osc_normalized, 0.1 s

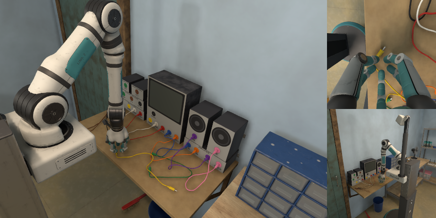R 375 77 54, 7 12 -99, 64 -77 -5, 28, tips 0 -22 147, 21 -7 146, 13 18 146, -13 18 146, -21 -7 146. Base. Camera -96 -623 853, 63 55 -55, 69 -72 7

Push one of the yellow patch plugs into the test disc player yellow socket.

[-0.005, 0.028, -0.029, 0.000, 0.000, 0.000, 0.64, 0.000, 0.000, 0.000, 0.000, 0.000, 0.000, 0.000, 0.000, 0.000, 0.000, 0.000, 0.000, 0.000, 0.000, 0.000, 0.000, 0.000, 0.000]
